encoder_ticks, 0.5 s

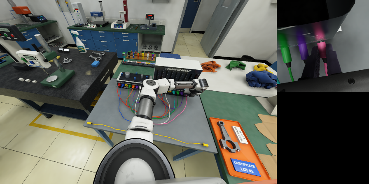R joints 9 83 96 75 -61 -76 -75, 736 -466 58, 39 -10 -91, -26 -97 -1, 13. Torso joints 680. Base. Camera 247 -5 670, 67 -5 -74, -8 -100 0
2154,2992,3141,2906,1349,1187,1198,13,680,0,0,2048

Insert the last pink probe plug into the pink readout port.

2152,2989,3139,2908,1363,1190,1196,0,680,0,0,2048
